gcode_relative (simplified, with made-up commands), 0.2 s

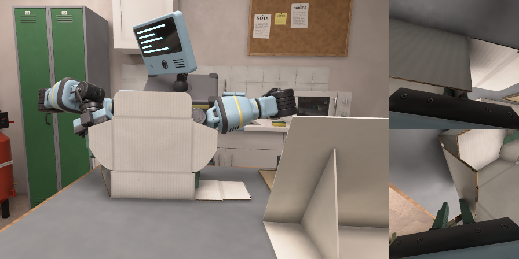R 579 -194 118, 52 33 -79, 1 92 39, 26. L 554 91 22, 51 1 -86, -3 100 0, 2. Base. Camera 1279 123 300, -99 -5 -15, -5 100 2

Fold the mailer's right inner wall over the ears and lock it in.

T1 G91 G1 X0.1 Y22.8 Z4.5 A-4.5 B0.0 C0.0 S38.2
T2 G91 G1 X0.0 Y0.0 Z0.0 A0.0 B0.0 C0.0 S0.2
